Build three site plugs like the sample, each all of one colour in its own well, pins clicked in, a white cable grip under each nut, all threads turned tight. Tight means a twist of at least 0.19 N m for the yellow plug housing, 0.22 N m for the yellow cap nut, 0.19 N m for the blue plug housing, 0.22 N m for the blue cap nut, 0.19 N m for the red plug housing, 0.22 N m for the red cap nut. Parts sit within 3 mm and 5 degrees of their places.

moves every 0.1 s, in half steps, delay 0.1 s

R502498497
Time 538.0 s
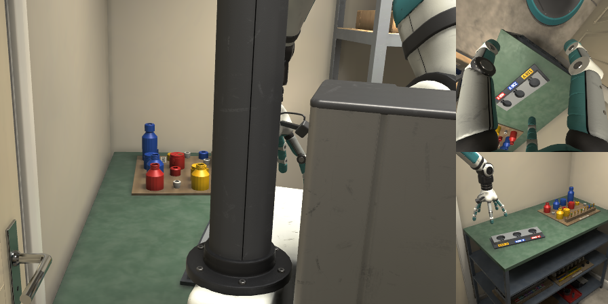C516 R520578481500600500403500526158t500410647i585472647m553573647r447573647l415472647e544450406

B501499501
B503496504
B506492507
B510488511
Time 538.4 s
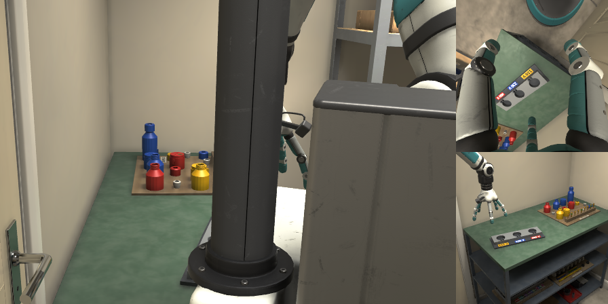C516 R520578481500600500403500525158t500410647i585472647m553573647r447573647l415472647e545450406

B513484515
B517480519
R501498498 B520477523
B523474526
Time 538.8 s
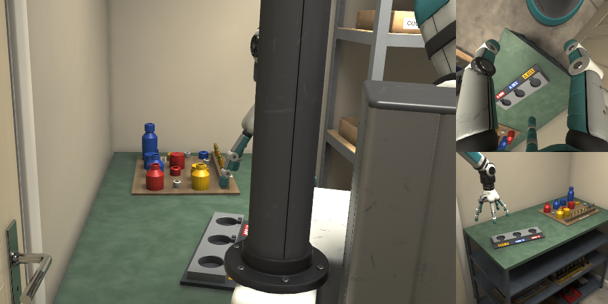C516 R523578484500600500402500520158t500410647i585472647m553573647r447573647l415472647e550450409

B525470529
B528466532
B531463536
B534461539
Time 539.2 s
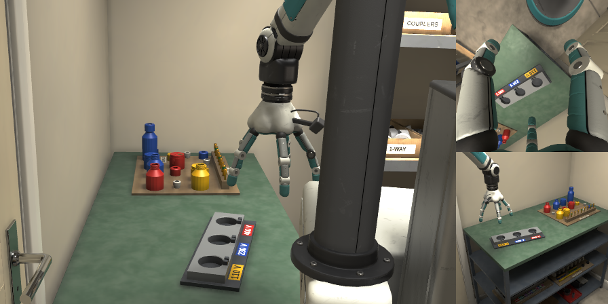C516 R526578488500600500401500512158t500410647i585472647m553573647r447573647l415472647e559450416

B537458541
B539456543
B541453546
B543451549
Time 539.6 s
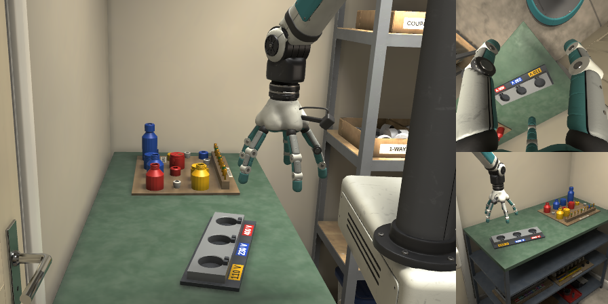C516 R530578495500600500400500499158t500410647i585472647m553573647r447573647l415472647e571450427

B545449551
B546448552
B547446553
B549445554
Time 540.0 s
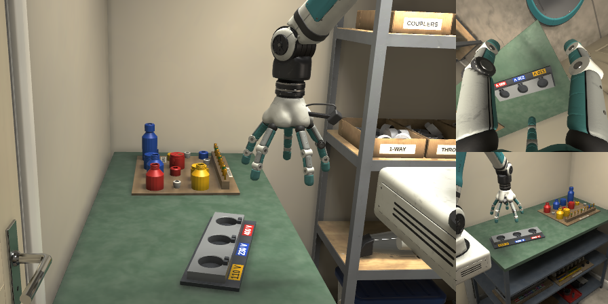C516 R534578503500600500401500484158t500410647i585472647m553573647r447573647l415472647e585450442

B550444556
B551444557
B551443557
B551443557
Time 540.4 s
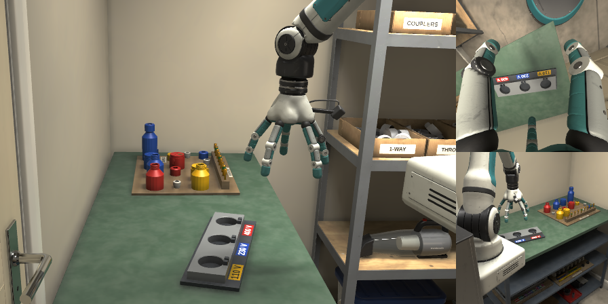C516 R536578513500600500405500468158t500410647i585472647m553573647r447573647l415472647e596450461

B551443557
B550443556
B550444556
B549445555
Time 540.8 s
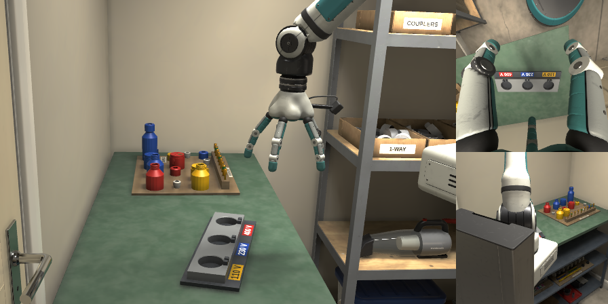C516 R537578523500600500412500453158t500410647i585472647m553573647r447573647l415472647e605450482

B549446554
B547447552
B545448551
B543450549
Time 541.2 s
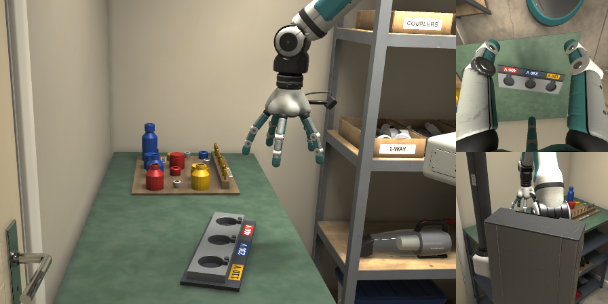C516 R537578533500600500421500439158t500410647i585472647m553573647r447573647l415472647e610450503

B542452548
B540455545
B538457543
B535459540
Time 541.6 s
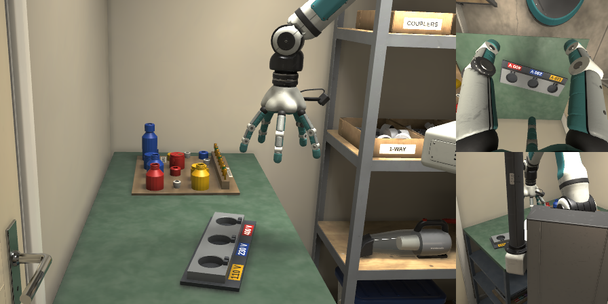C516 R535578541500600500430500429158t500410647i585472647m553573647r447573647l415472647e612450522

B532462537
B530465533
B527469531
B524472528
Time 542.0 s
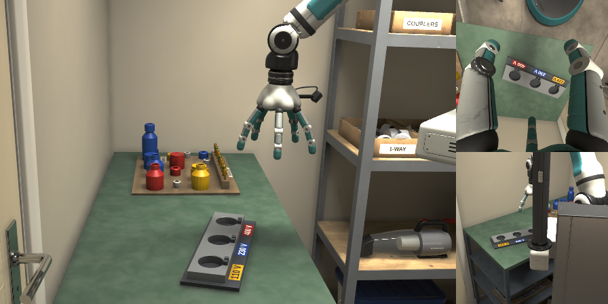C516 R533578547500600500438500422158t500410647i585472647m553573647r447573647l415472647e611450538

B520475524
B518479520
B514483517
B511487513
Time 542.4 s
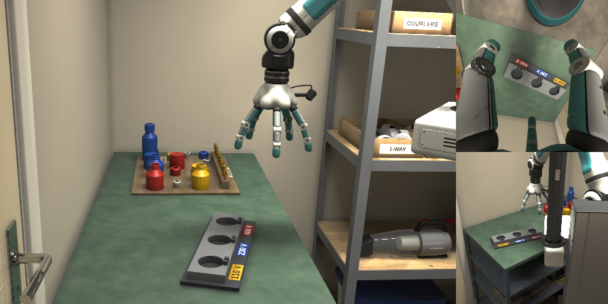C516 R531578551500600500443500418158t500410647i585472647m553573647r447573647l415472647e610450547

B508490509
B505494506
B503497502
B507499500
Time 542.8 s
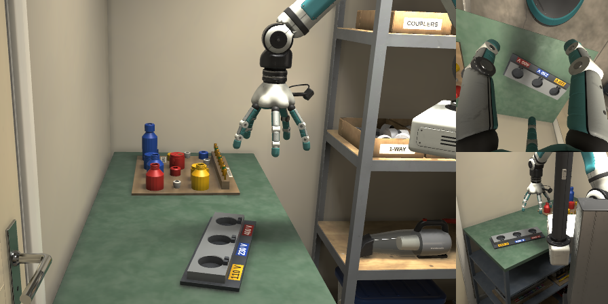C516 R530578552500600500446500416158t500410647i585472647m553573647r447573647l415472647e609450551

B516498500
B527496500
B537494500
B543493500
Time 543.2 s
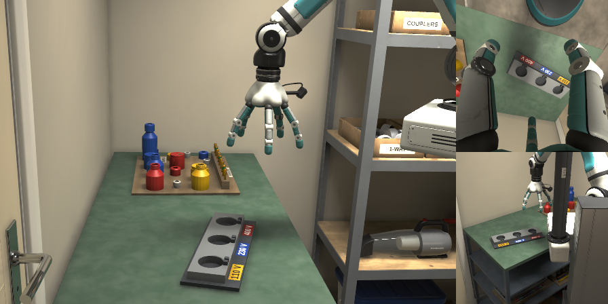C516 R525577557500600500445500416158t500410647i585472647m553573647r447573647l415472647e604450556

B546493501
B547493500
B546493500
B541494500
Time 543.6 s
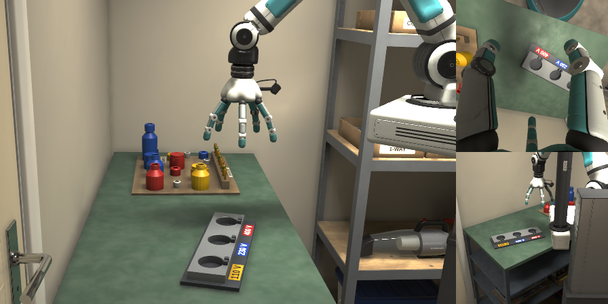C516 R509578571500600500445500416158t500410647i585472647m553573647r447573647l415472647e590450568

B534495501
B525496500
B516498500
hold
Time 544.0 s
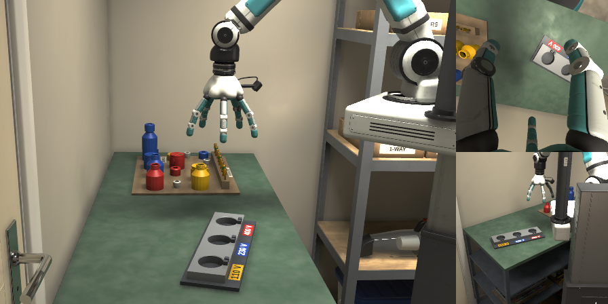C516 R499578580500600500446500416158t500410647i585472647m553573647r447573647l415472647e579450578

hold
hold
hold
hold
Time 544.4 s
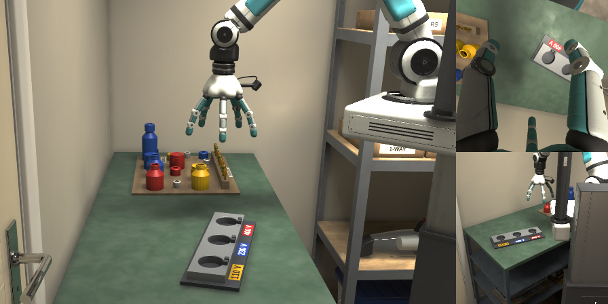C516 R499577580500600500446500416158t500410647i585472647m553573647r447573647l415472647e578450579

hold
hold
hold
hold
hold
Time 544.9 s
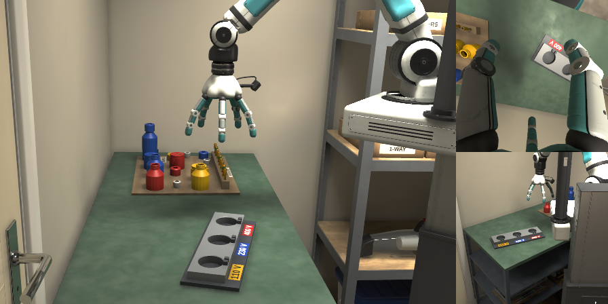C516 R498578580500600500446500416158t500410647i585472647m553573647r447573647l415472647e577450579

Re503506500
Re507510501
R503496502e510514500
Re513518500
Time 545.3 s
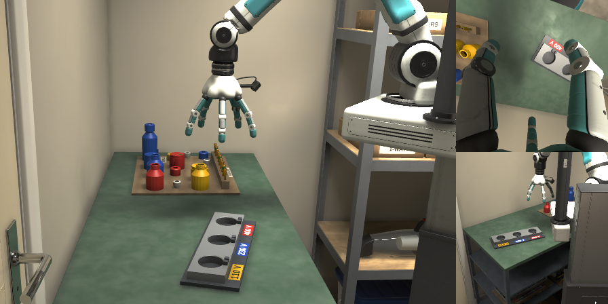C516 R498578580500600500446500416158t500410647i585472647m553573647r447573647l415472647e578451579

R503496500e516522499
R503496500e518526499
Re518528499
Re518530499
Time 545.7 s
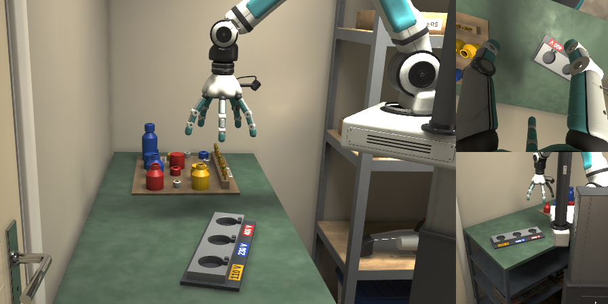C516 R498578580500600500446500416158t500410647i585472647m553573647r447573647l415472647e582455579

Re518532499
Re518534499
Re518534499
Re517534501
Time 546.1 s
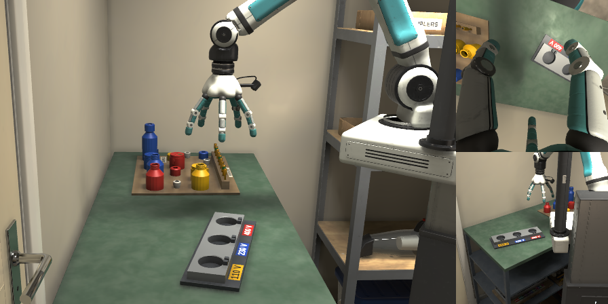C516 R498577580500600500446500416158t500410647i585472647m553573647r447573647l415472647e586462579

Re516534499
Re513534500
R503500500e511530499
Re508524499
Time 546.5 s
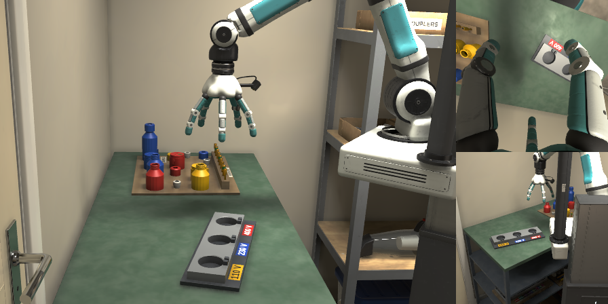C516 R498577580500600500446500416158t500410647i585472647m553573647r447573647l415472647e590469579

Re506518499
R503500502e503514500
Re502510501
hold
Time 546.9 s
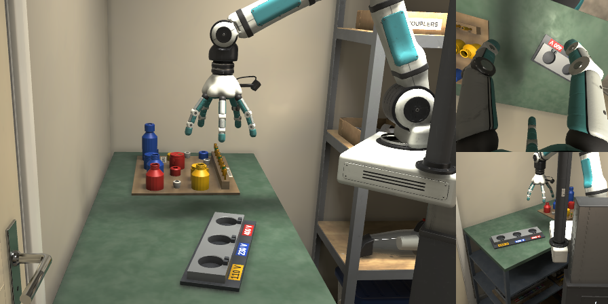C516 R498578580500600500446500416158t500410647i585472647m553573647r447573647l415472647e591473579

hold
hold
hold
B504497500
B512490500
